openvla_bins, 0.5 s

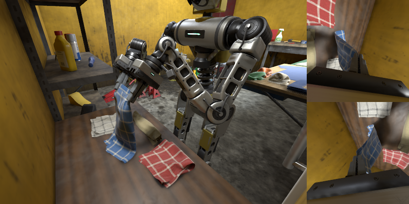R -141 -58 587, -36 90 -26, 71 44 55, 3. L -75 -12 497, -55 83 2, -63 -40 -66, 3. Base. Camera 1269, -2 -89 -46

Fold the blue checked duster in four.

129 128 129 128 128 128 0 130 128 129 129 129 128 2 128 128 128
